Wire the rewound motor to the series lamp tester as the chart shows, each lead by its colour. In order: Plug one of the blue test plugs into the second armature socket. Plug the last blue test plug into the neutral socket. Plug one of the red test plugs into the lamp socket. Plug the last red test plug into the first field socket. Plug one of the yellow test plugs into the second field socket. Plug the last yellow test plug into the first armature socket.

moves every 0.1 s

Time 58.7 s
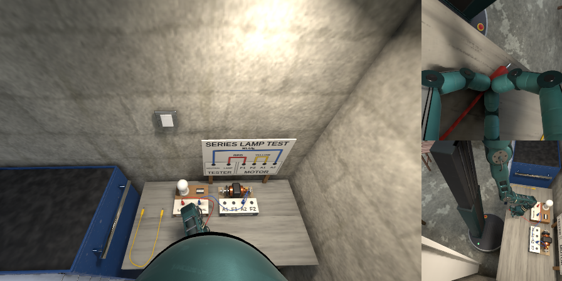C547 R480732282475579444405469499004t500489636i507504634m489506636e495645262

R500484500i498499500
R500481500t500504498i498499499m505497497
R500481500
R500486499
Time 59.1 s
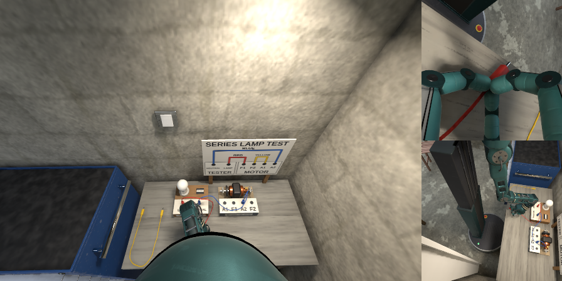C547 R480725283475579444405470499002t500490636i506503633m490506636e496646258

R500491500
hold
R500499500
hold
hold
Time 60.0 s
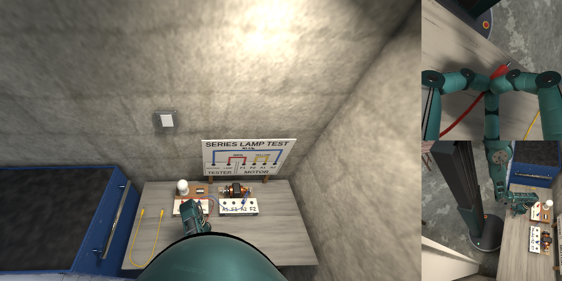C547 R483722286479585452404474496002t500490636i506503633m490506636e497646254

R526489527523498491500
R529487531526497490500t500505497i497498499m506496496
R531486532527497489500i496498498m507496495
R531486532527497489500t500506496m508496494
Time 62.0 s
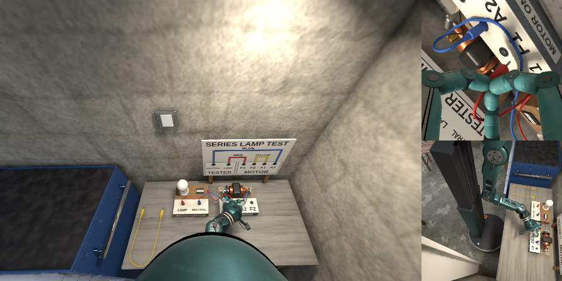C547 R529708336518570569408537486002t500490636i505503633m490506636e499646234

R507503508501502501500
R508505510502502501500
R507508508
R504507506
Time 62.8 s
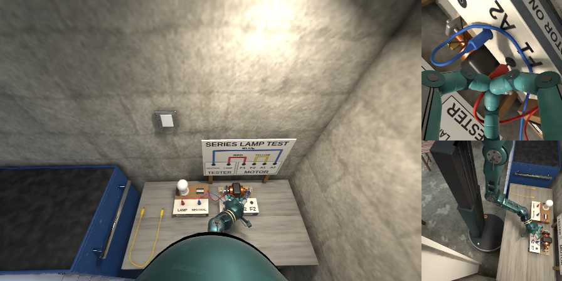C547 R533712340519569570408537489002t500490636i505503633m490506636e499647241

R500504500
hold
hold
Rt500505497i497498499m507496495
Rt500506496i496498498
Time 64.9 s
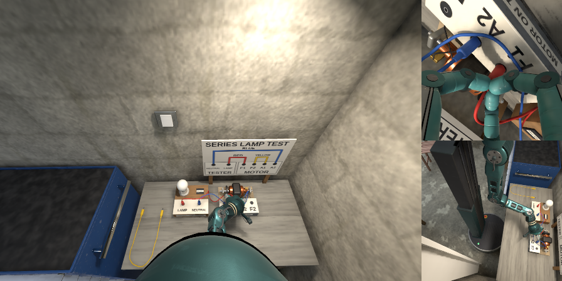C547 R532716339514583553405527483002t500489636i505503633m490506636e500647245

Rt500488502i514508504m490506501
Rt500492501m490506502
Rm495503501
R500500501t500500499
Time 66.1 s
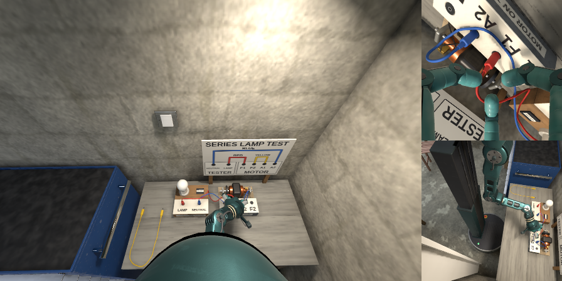C547 R529707333513583554403523488028t500478636i519511637m480511636e499646236

R473488481505516518500
R470494483506519521500
R468499484506521523500
R467502485506521524500
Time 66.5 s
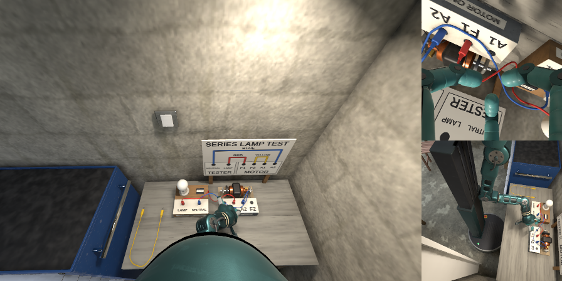C547 R516703326505580560401495515028t500478636i519511637m481511636e501645229

R466504488505521524500
R467505489503521525500
R467506490502521525500
R467507491502521525500
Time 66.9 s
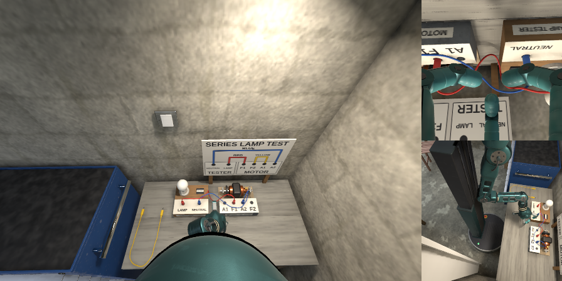C547 R502705321497576565418461542028t500478636i519511637m481511636e504645227

R467508492502521525500
R468509493501521526500
R467509494500521526500
R467510495499521526500
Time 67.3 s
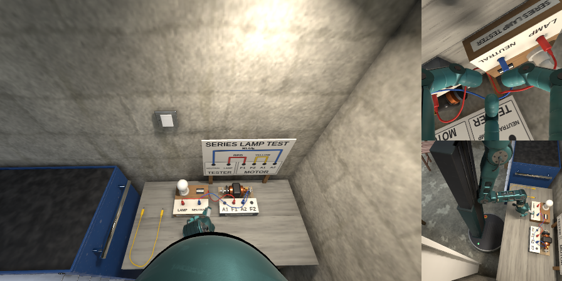C547 R488708318491572569453436561028t500478636i519511637m481511636e506645227

R466511496499521525500
R465511498498522524500
R464511499497522524500
R463512501496523524500
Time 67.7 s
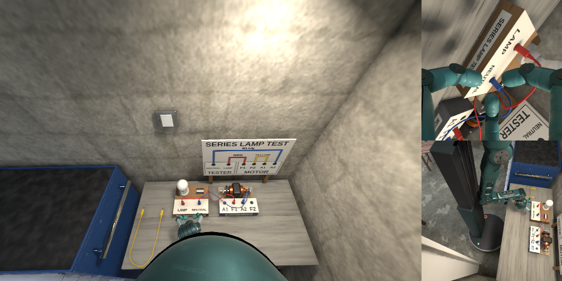C547 R473712317488570571498429570028t500478636i519511637m481511636e507645230

R462514501495524523500
R460514503495525522500
R459514504494526521500
R459514506493526520500
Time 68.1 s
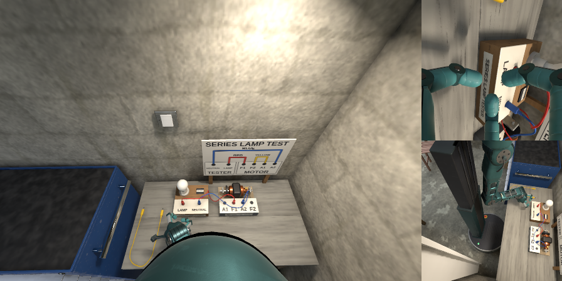C547 R457718317492571570545440566028t500478636i519511637m481511636e506646238

R459515508493526519500
R461514509493525517500
R465513509493522515500
R473511508495518512500
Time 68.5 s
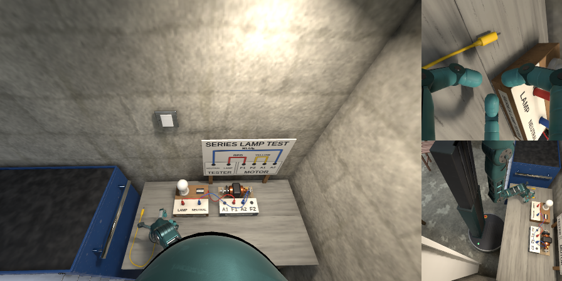C547 R441724321498577564578461549028t500478636i519511637m481511636e498647248

R482508506497512508500
R490504503498507505500
R496501501
hold
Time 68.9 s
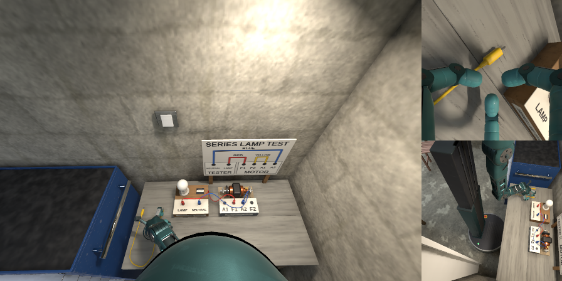C547 R436726322500579562587469539028t500478636i519511637m481511636e494646252

hold
R498501505500501500500
R495501509500502500500
R492502514500503500500
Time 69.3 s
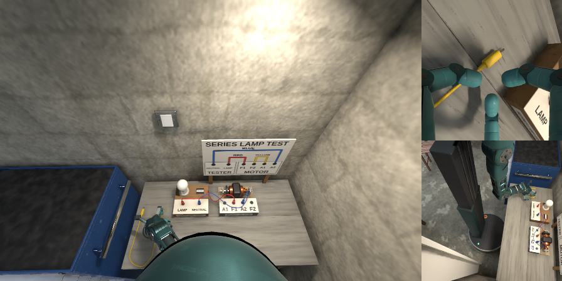C547 R435727324501579562587469538028t500478636i519511637m481511636e492646254

R491504515500503500500
R493506511500503500500
R497507505
R499510502
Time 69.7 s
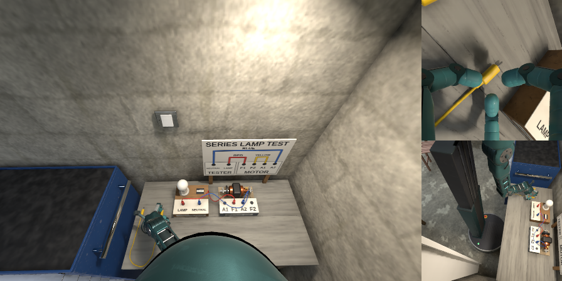C547 R433729328503579561588469535028t500478636i519511637m481511636e487645259

R500511501t500503500i497498500m502499500
R500510500t500505500i495497500m504498500
R500506500m504498500
R500504500t500504500i495497499m504498500
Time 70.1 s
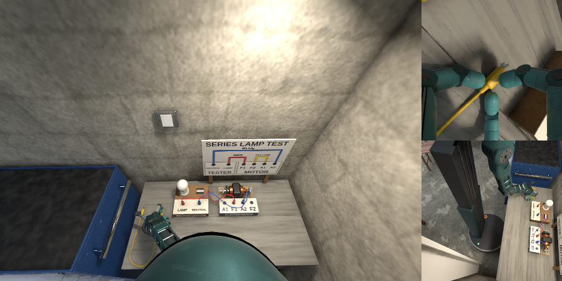C547 R432733329503579562589469535019t500482636i515509637m484509636e484644261

Rt500503500i495497499m504498500
R500504499t500504500m504498501
Rt500504500i496498500
R500504500t500504500i496498500m503498500
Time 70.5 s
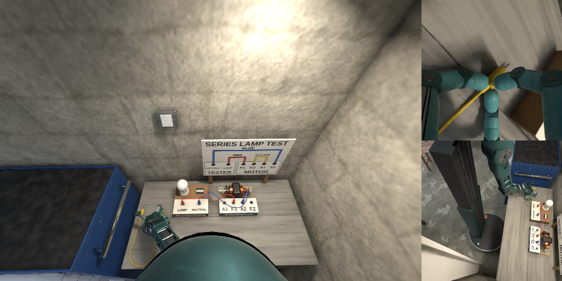C547 R432733329504579562588469535009t500487636i510506636m488507636e483644262

Rt500504500i496498500m504498500
Rt500500499i499500500m501500500
Rt500502497i496498497m503498497
Rt500503497m504498497
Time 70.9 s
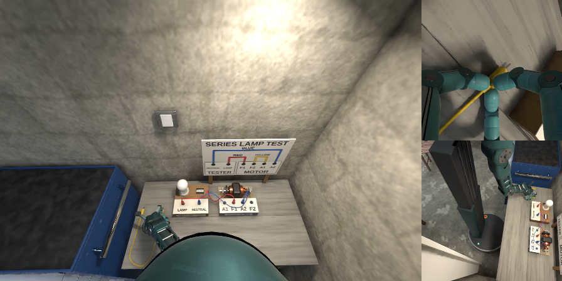C547 R432733329503579562588469535007t500488636i509505636m488507636e483644263

R500503500
R500501500
R500497500t500504498i497498499m505497497
R500490500t500504497i497498499m506496496
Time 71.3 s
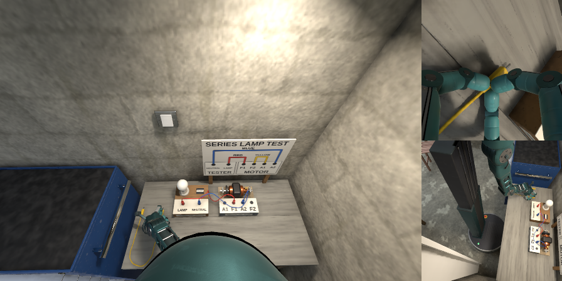C547 R432733329504579561588469535005t500488636i507504634m488507636e484644261

R500484500t500505497m507496495
R500481499t500504497i499499500m505497496
R501482499t500503499i499499500m504498498
R500486500t500504498i498499499m505497497
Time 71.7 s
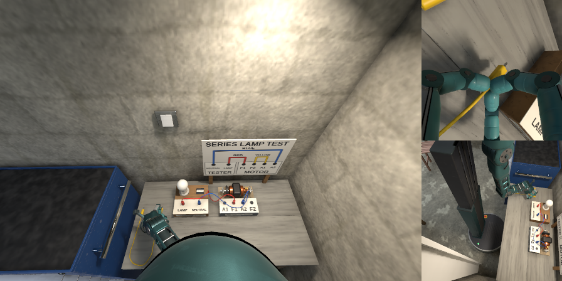C547 R432726329503579562588469535003t500489636i506503634m490506635e488645258

R500491501
Ri497498499
hold
R500499500
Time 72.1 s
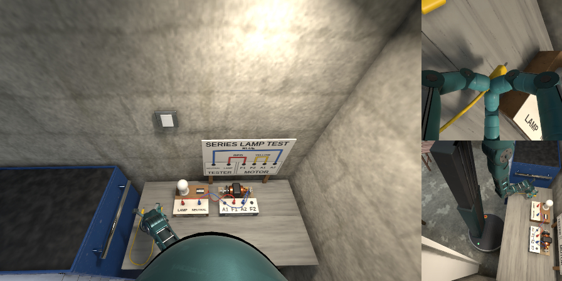C547 R432723329503579561589469535002t500489636i505503634m490506636e489645257

hold
hold
R502500496500497500500
R504499492499492499500
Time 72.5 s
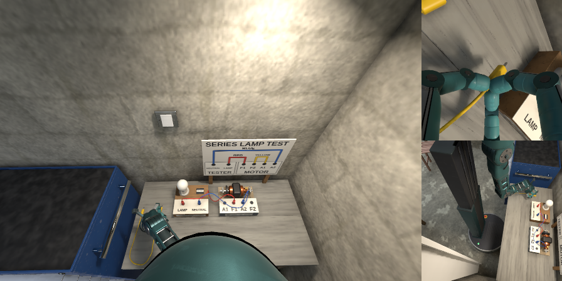C547 R433723328502579562588469536002t500489636i505503634m490506636e490646256

R509498485498486499500
R513497479497480499500
R516496472496474499500
R516495470496471499500t500505497i497498498m506496496
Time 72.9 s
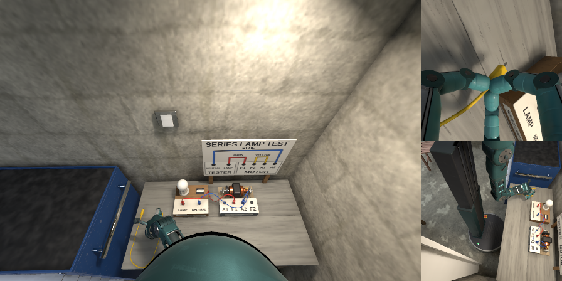C547 R437722320487581557574470560002t500489636i505503634m490506636e497647250

R518495469496469498500t500506497i496498497m507496495
R521495470497469498500t500507496i495497496m508495494
R527496472499470497500
R534497475500471496500
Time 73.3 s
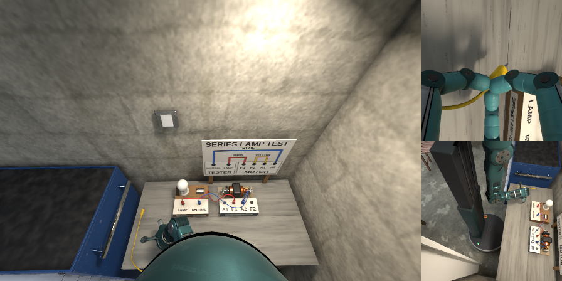C547 R445720306466584543540471587002t500490637i505503634m490506636e502647241

R542498479502471495500
R548498481504471494500
R551499482505472494500
R552499484504473493500
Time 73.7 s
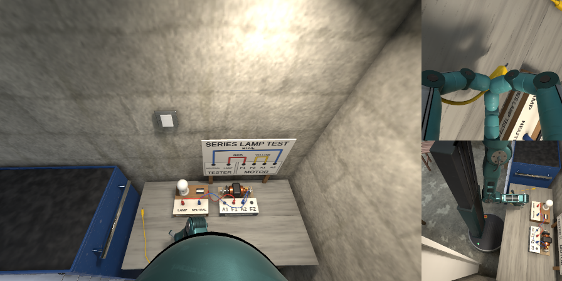C547 R464718297456584531498465594002t500490637i505503634m490506636e502646234

R552499487503476493500
R553499491502479494500
R555499495500483494500
R556499499499487494500
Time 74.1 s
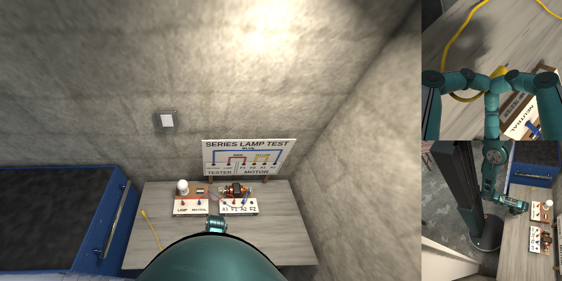C547 R486717292453586519467463587002t500490637i505503634m490506636e498646233

R557500500498488493500
R557500500498488493500
R558500501498489493500
R557500502498489493500
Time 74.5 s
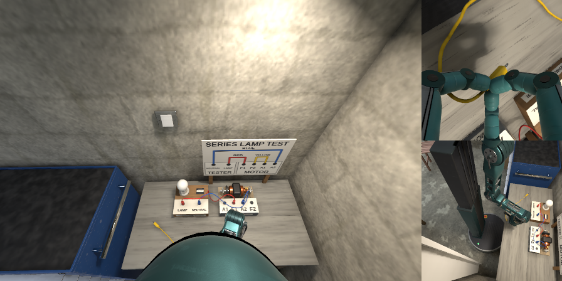C547 R509717291457590509451468581002t500490637i505503634m490506636e498647241

R554498504499488492500
R549497508502487490500
R542495514505485486500
R535493520509484483500
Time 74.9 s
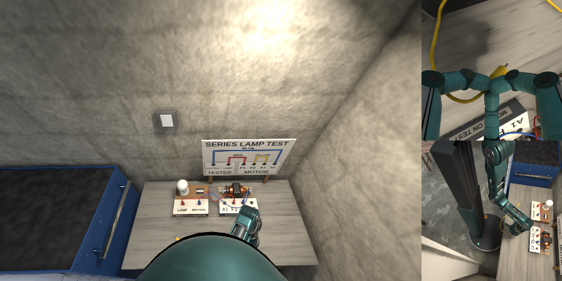C547 R529716293467594504433474569002t500490637i505503634m490506636e501647248

R529492525512483482500
R525491526514483481500
R524490527514483480500
R523490528514483481500
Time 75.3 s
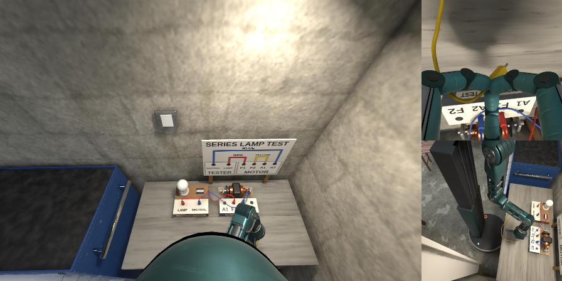C547 R541712304490598516413484546002t500490637i505503634m490506636e500647245

R523490528514483481500
R522489528514482481500
R520489528513482482500
R518490529513482483500
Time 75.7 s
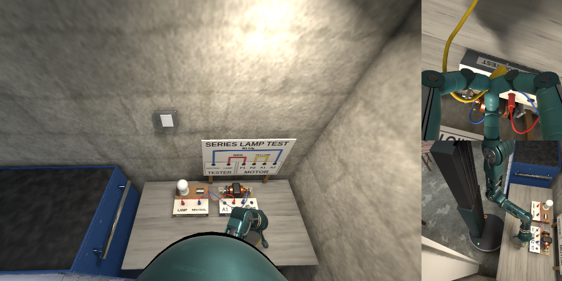C547 R551708316509594534402502520002t500490637i505503634m490506636e498647242

R514492530513481483500
R510493531513480483500
R505497530512481485500
R500502528510482488500
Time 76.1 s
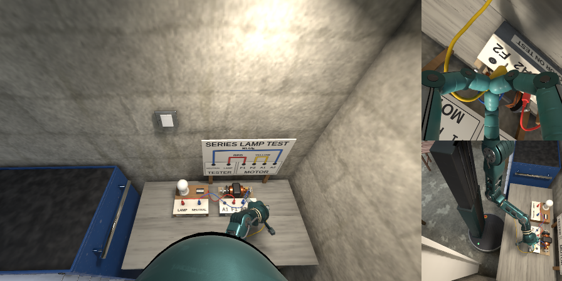C547 R556705329518583552403524495002t500490637i505503634m490506636e497647241

R496507522508486492500
R495509514505490495500
R496509508
R498506504501498499500t500505497i497498498m506496496
